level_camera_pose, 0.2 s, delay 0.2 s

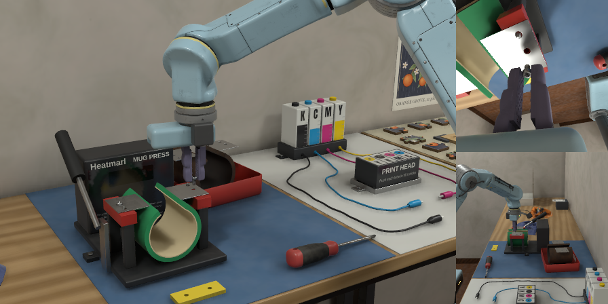R -51 351 973, 0 100 0, 93 -1 35, 10. Camera 497, 0 31 95, 100 0 0
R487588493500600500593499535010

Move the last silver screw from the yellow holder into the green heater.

R487590496500600500576499565000
